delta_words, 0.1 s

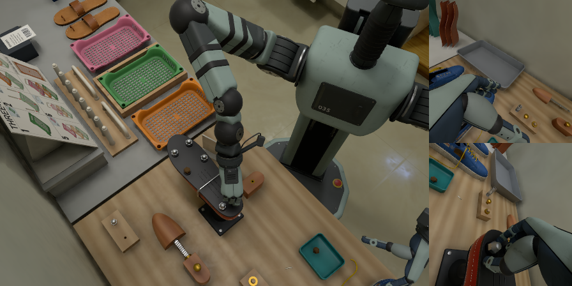R 53 908 333, -1 100 0, 8 0 -100, 17, tips 13 19 104, 13 60 105, 6 36 60, -8 34 53. L 313 737 123, -78 61 11, -13 -33 93, 81, tips 13 10 103, 18 -89 104, 3 -89 105, -11 -90 102. Base. Camera 1093, 0 88 48, 100 0 0

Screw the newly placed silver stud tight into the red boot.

R down 1 tipaway 1 ccw 27t500500500i500500500m500500502r500500502 L near 1 tipaway 0 B500500500
